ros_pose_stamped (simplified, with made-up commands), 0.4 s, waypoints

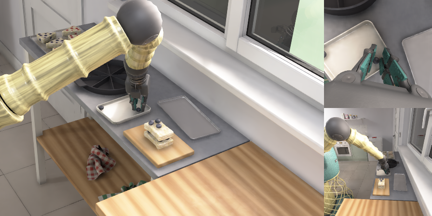R 800 -116 34, 31 22 -93, 58 -81 -1, 19. Base. Camera -395 -1335 1105, 62 57 -54, 70 -71 5
pose: {position: {x: 0.8002, y: -0.1159, z: 0.0335}, orientation: {x: -0.935, y: -0.298, z: -0.183, w: 0.062}}
gripper: {position: 0.0193}
base: {forward: 0.0000, left: 0.0000, turn_left: 0.000}

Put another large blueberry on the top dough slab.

pose: {position: {x: 0.7982, y: -0.1197, z: 0.0466}, orientation: {x: -0.937, y: -0.292, z: -0.183, w: 0.061}}
gripper: {position: 0.0185}
